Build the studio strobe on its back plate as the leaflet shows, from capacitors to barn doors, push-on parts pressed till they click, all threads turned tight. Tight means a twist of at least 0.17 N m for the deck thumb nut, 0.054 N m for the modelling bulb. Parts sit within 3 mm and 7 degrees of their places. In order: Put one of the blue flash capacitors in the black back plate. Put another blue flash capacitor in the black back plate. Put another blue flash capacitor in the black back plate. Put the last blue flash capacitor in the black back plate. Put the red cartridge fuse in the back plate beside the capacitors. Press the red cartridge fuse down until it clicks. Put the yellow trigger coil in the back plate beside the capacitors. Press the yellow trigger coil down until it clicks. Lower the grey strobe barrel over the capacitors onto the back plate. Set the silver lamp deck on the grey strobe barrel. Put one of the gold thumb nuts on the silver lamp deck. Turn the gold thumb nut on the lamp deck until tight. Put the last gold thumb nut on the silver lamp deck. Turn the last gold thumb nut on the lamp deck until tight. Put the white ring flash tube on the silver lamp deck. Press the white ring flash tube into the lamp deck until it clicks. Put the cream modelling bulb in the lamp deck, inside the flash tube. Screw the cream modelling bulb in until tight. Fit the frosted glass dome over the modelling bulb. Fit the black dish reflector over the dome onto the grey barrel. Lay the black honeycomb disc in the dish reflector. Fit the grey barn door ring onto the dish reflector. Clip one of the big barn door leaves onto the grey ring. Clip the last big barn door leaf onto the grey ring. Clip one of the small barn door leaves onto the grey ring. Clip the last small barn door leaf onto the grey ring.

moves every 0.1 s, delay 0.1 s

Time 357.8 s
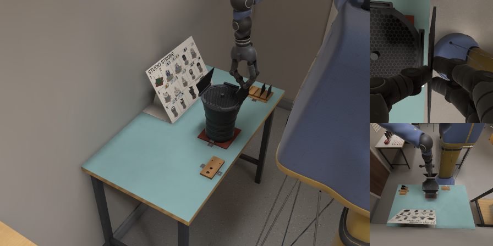C540 R565740603512599488585484449000t500490676i515508678m485509677e641619667

hold
hold
hold
R494501503499500499500
R489502506498500498500
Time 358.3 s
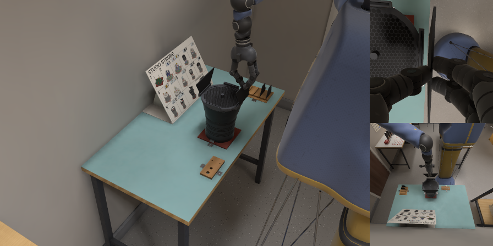C540 R565740603512599488585484449000t500490676i515508678m485509677e640619667

R492501504
hold
hold
hold
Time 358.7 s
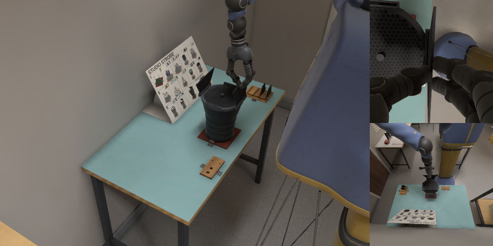C540 R561741605514598486584481450000t500490676i515508678m485509677e638620667

hold
hold
R499499498
R499500499
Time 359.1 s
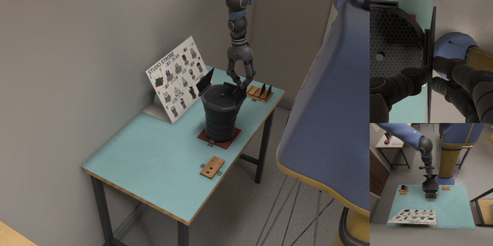C540 R562741605514598486584481450000t500490676i515508678m485509677e638620667

R499501499
R500501499
R501501498
R501501498
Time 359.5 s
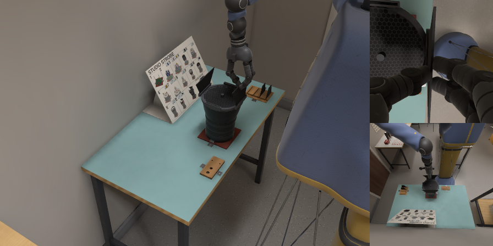C540 R561742605514598486584481450000t500490676i515508678m485509677e637620667

hold
R500498498
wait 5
R500499499
R500500500501501500500
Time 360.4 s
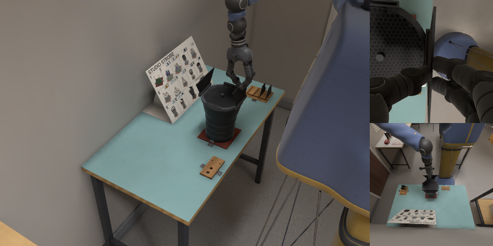C540 R561742605514598486584481450000t500490676i515508678m485509677e637620667

hold
R499499499
R499499500
hold
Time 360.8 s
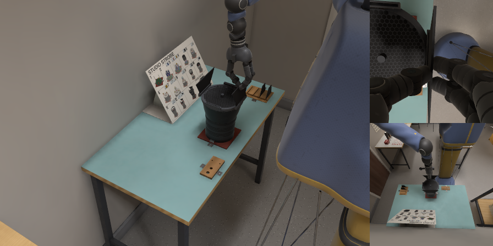C540 R561742606514598487584481449000t500490675i515508678m485509677e637620667

R501500500
R503500500
R504500498501500502500
R504501496503500503500
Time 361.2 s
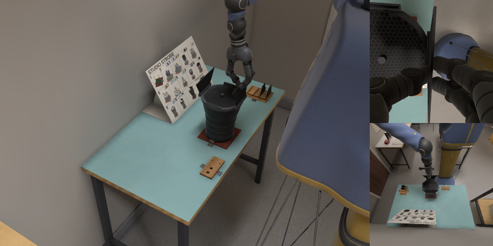C540 R561742606514598487584481449000t500490675i515508678m485509677e637620667

R504502494506500503500
R503503494507500503500
R502502495
R501502496
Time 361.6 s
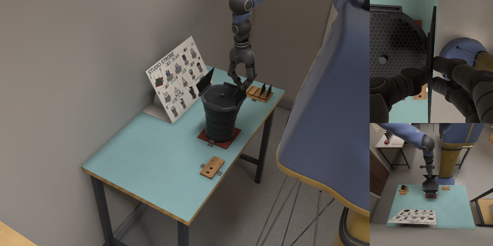C540 R562742605509599494585489448000t500490675i515509678m485509677e637620667

hold
hold
R501498497
R501494497
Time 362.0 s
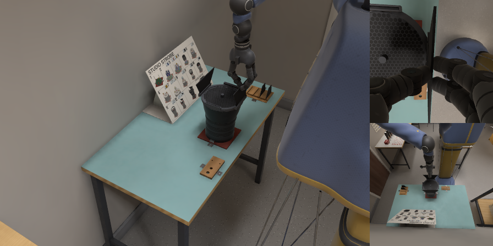C540 R563742605509599495585490448000t500490675i515508678m485509677e637620667

R502492497498500499500
R503492497496500498500
R505495497495500497500
R505497496494500497500
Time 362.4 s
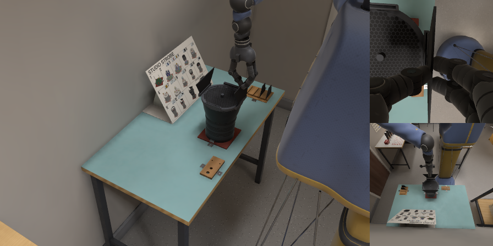C540 R564740604511599491584486448000t500490675i515508678m485509677e639620667

hold
hold
hold
R495501501500500499500
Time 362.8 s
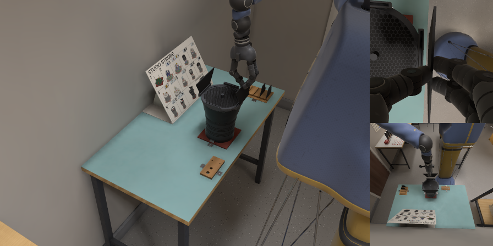C540 R565740603513598487584482449000t500490675i515508678m485509677e641620667

R490503504499499499500
R492502503
hold
hold
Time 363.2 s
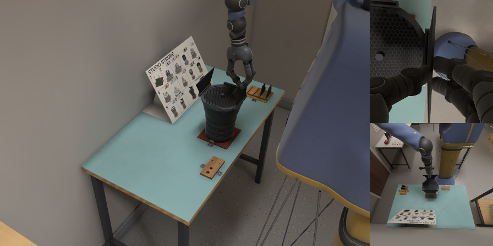C540 R561741605514598486584480450000t500490675i515508678m485509677e638621667

hold
hold
R500499498
R499500498
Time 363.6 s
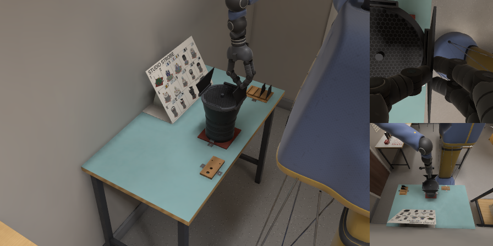C540 R562741605514598486584481450000t500490675i515508678m485509677e638621667

R499501498
hold
R501500498
R501501498
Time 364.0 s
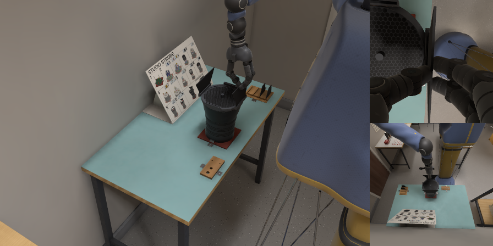C540 R561742605514598486584480450000t500490675i515508678m485509677e637621667

R500501499
R500498498
R501498498
hold
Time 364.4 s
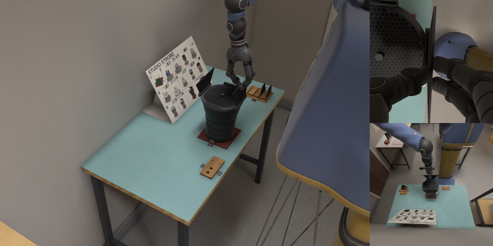C540 R561742605514598486584481450000t500490675i515508678m485509677e637621667

hold
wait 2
R499499499
R499499500
R499499500
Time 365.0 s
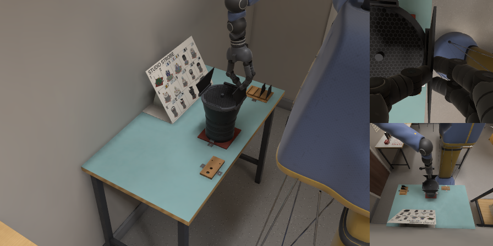C540 R561742605514598486584481450000t500490675i515508678m485509677e637621667

R499499499
R499499499
R499499500
R501499500t500528484m500476487
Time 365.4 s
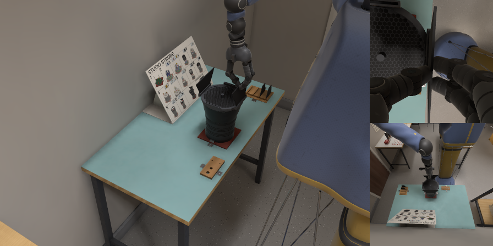C540 R561742605514598486584480450000t500490675i515509678m485509677e637621667

R503500500
R503500498502500502500
R503500496504500503500
R504500494506500503500
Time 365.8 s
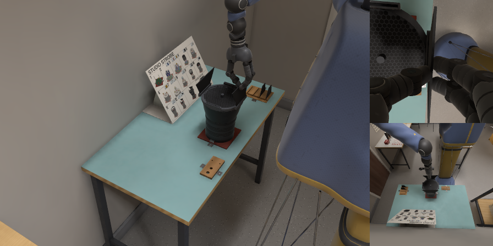C540 R561743606513598487584482450000t500490675i515509678m485509677e638622667

R503500493507500503500
R501500494
hold
hold
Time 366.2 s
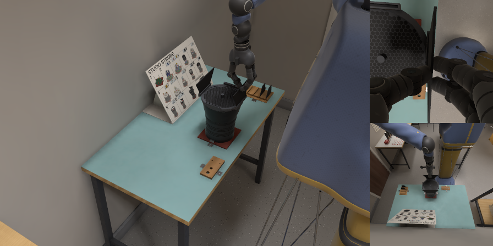C540 R562743604509599494585489448000t500490675i515509678m485509677e637622667

hold
hold
R501501498501500501500
R501503497502500502500
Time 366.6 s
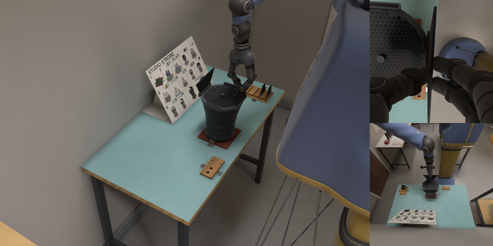C540 R562743604510599494585489448000t500490675i515509678m485509677e637622667

R501505497502500502500
R501505498501500502500
R500504499
hold
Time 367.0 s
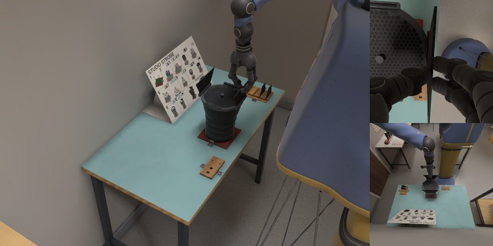C540 R563745604507600496585492448000t500490675i515509678m485509677e638623667

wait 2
R499500499t500514493i500487494m500487494
R499498499t500499500i500499500m500499500
R499497499t500499500i500501500m500501500
R500494499t500497500i500502500m500502500
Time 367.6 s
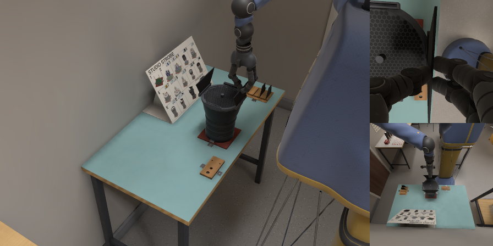C540 R563745604507600496585492448000t500490675i515510678m485510677e638623667

R501484500t500497499i500503499m500503499
R505474504t500497500i500502499m500502499e520490499
R519475515i500504500e540491497
R533482526t500498501m500502501
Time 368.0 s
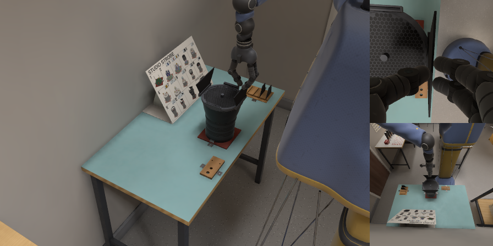C540 R564739605506600496585493448004t500486675i515513678m485513677e642620667

R541491534t500498501m500502501
R544497538t500498501
R543500539
R541503539t500499500
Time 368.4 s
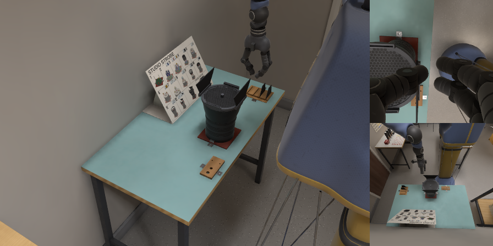C540 R580734620506600496585493448009t500484676i515516678m485515678e671624663

R537509540t500499500
R533515542
R528523544
R521530544502500500500
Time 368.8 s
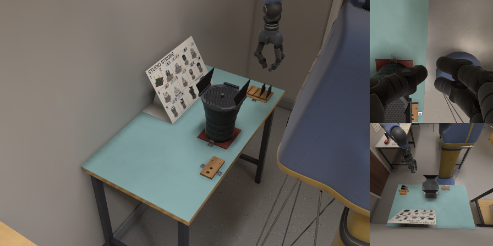C540 R597738639506600495585492448010t500483676i515516678m485515678e695631655

R514536542
R508539540
R505541539
R504542538
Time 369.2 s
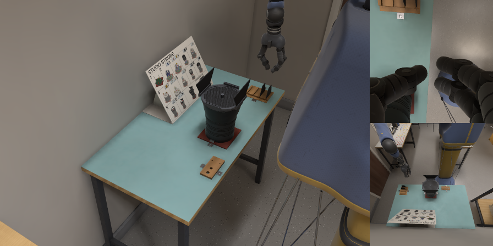C540 R603752656506600495585492448010t500483676i515516678m485515678e700634653

R503543538
R503542538
R503543538
R503542537e469497513
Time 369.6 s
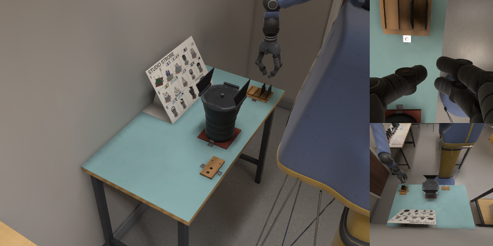C540 R605771673507600495585492448010t500483676i515516678m485515678e692636657

R502537534e466496513
R500530531
R502523521
R502515513e488510503
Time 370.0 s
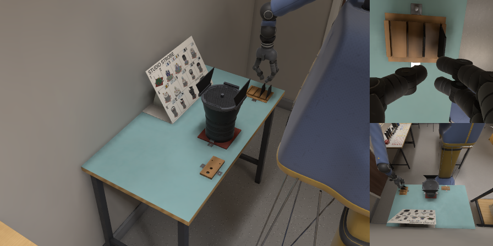C540 R606791691507600495585492448010t500483676i515516678m485515678e679636661

R501506506e495508501
Re497506501
hold
hold
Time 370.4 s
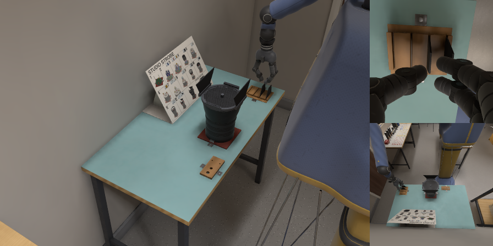C540 R607796695506600496585492448010t500483676i515516678m485515678e677638662

hold
hold
R502509501
R503518503e490514502
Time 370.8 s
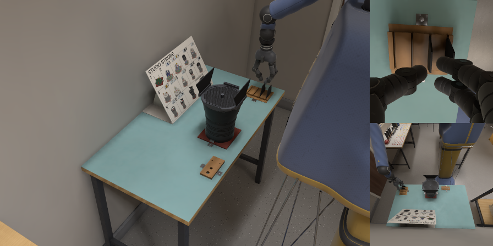C540 R606796695506600496585493448010t500483676i515516678m485515678e677638662

R502519501e491513501
R501515499
R500507499
hold
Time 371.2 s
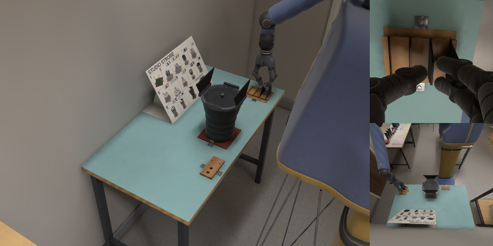C540 R607804696506600496585492448010t500483676i515516678m485515678e674642663

hold
hold
hold
hold
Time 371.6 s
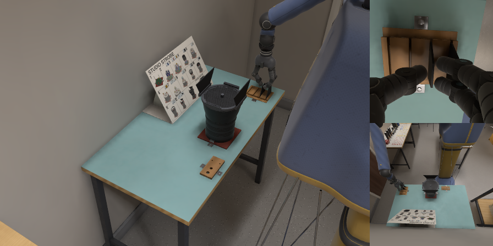C540 R607804696506600496585493448010t500483676i515516678m485515678e674643663

hold
R501498499
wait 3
Rt500504500i500495500m500496500
hold
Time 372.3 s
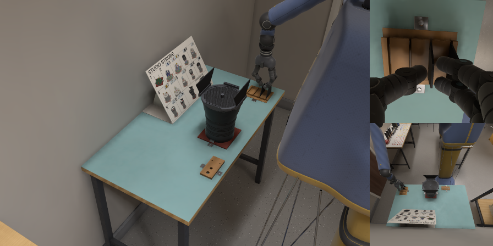C540 R607805696506600496585493448010t500483676i515516678m485515678e674643663

Rt500504500i500495500m500496500
Rt500505500i500494500m500495500
Ri500495500
Rt500499500i500499500m500495500
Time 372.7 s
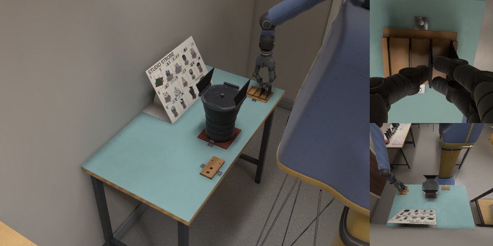C540 R607805696506600496585493448001t500487677i515510679m485511678e674643663

Rt500511495i500491496m500492497
Rt500522488i500482491m500484492
Rt500532481i500476487m500478488
Rt500530482
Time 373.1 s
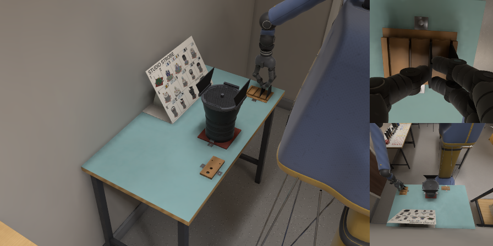C540 R607805696506600496585493448000t500489676i515508678m485508678e674643663

Ri500476488m500478488
hold
hold
R500485499
R498471498
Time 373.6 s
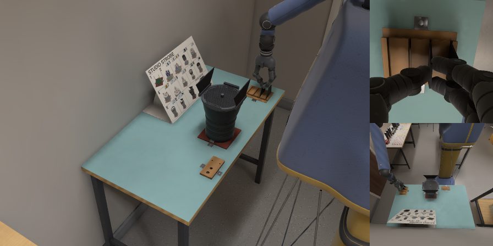C540 R607804696506600496585493448000t500489676i515508678m485508677e674643663

R493460493500503500500
R487456487500506500500
R476455481499510500500
R467459475498513499500
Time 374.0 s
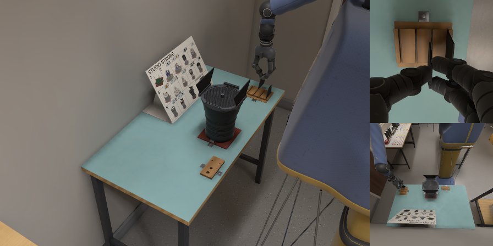C540 R604789694505600497583494444000t500489676i515508678m485508677e681638661

R462461472498515499500e484492506
R461462472498516499500
R462462471498516499500
R462461470498516499500
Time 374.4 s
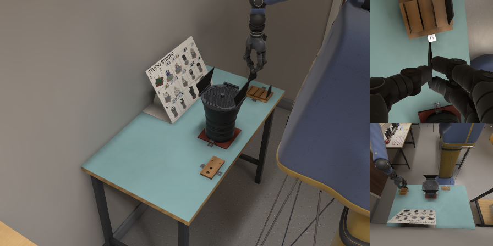C540 R586770681504600494566492425000t500489675i515508678m485508677e678635662

R462461471498516500500
R462462471497515500500e478490505
R462462469497516500500e477489505
R462464467498517500500
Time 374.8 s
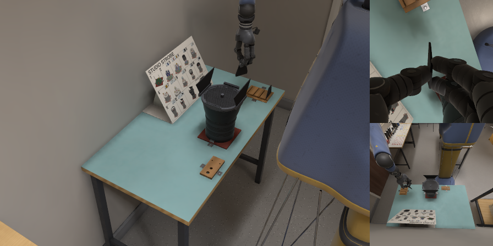C540 R570753669502600491546491412000t500489675i515508678m485508677e671631664

R464468463498517500500
R465472457498518500500
R469479453498519500500e479495504
R472484449498520501500e481495503
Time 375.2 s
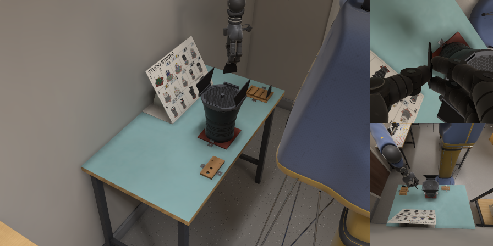C540 R554740652499599489520489403000t500489675i515508678m485508677e661628666

R475489446498520501500e482500503
R478494443498520501500e480501503
R481498443498520501500e478502502
R480499442498520502500e477504502
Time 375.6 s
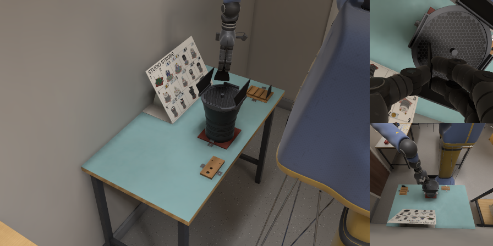C540 R543736628494599488490488401000t500489675i515508678m485508677e651627667

R481499442498520502500e473506501
R481499443498519502500e469503501
R483503448498517501500
R487508457498514501500
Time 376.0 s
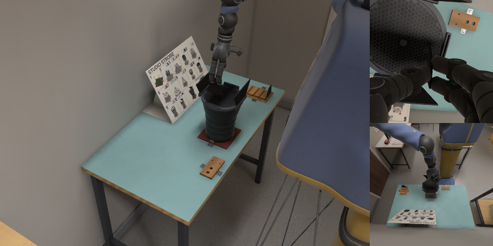C540 R535737603488599489461485409000t500489675i515508678m485508677e636627668

R492512472499509501500
R498513488499504501500
R500508496
hold
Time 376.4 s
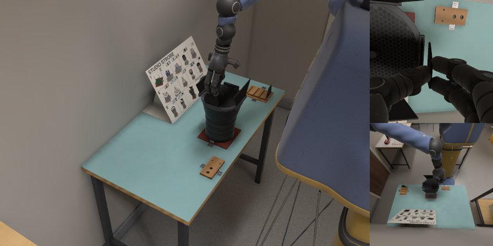C540 R531742593486598489451484414000t500489675i515508678m485508677e625631667

hold
hold
hold
hold
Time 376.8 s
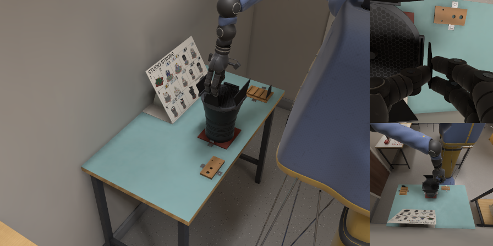C540 R531743593486598489451483414000t500489675i515508678m485508677e625631667

R504500504499501501500
R508501509497501501500t500529484m500477488
R507500506498500501500
R502499501
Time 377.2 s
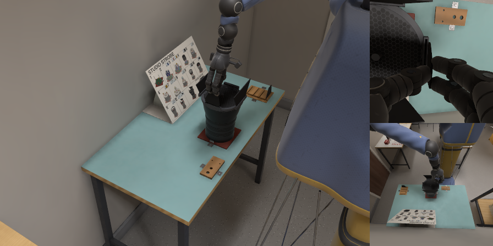C540 R533743596485598487451481415000t500489676i515508678m485508677e631632667

hold
hold
hold
hold
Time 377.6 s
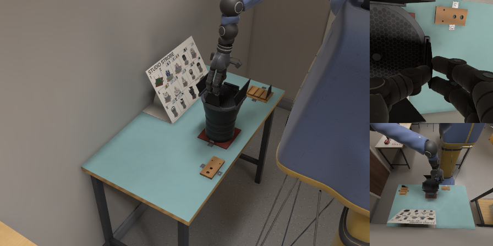C540 R533743596485598487451481415000t500490676i515508678m485508677e632633667

hold
R502499499
R501499498
hold
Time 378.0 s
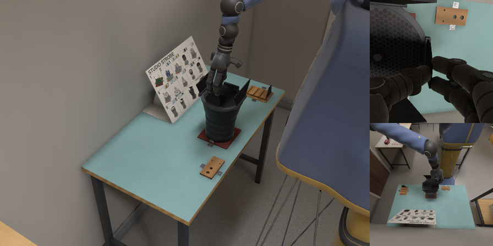C540 R534743596485598487451481415000t500490676i515508678m485508677e632633667

hold
hold
R500499499
R500500499
R500500499
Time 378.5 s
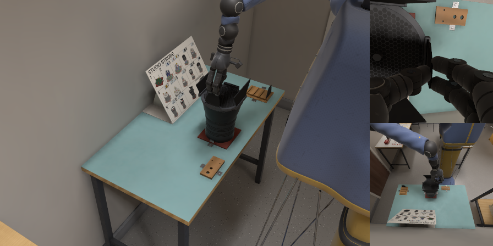C540 R533744596485598487451481415000t500490676i515508678m485508677e632633667

R500500499
R500501499
hold
R501500498
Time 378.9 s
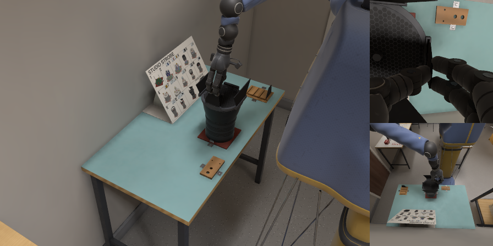C540 R533744596485598487451481415000t500490676i515508678m485508677e632633667

R501499498
hold
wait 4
R500499498499500501500
hold
